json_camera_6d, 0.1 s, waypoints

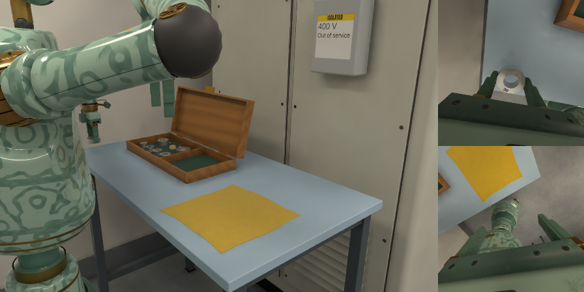R -122 -87 764, 1 95 30, 38 28 -88, 110. L -541 -33 1535, 1 95 30, 61 23 -75, 54. Base. Camera 489, -1 -95 -30
{"right": {"position": [-0.122, -0.087, 0.764], "rotation": [0.927, -0.123, 0.355, 0.376, 0.277, -0.884], "gripper": 0.110}, "left": {"position": [-0.541, -0.033, 1.535], "rotation": [0.789, -0.193, 0.583, 0.614, 0.231, -0.755], "gripper": 0.054}, "base": [0.000, 0.000, 0.000]}

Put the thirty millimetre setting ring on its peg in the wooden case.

{"right": {"position": [-0.122, -0.086, 0.764], "rotation": [0.927, -0.124, 0.355, 0.376, 0.278, -0.884], "gripper": 0.110}, "left": {"position": [-0.461, -0.059, 1.527], "rotation": [0.652, -0.236, 0.720, 0.758, 0.188, -0.625], "gripper": 0.044}, "base": [0.000, -0.001, 0.000]}
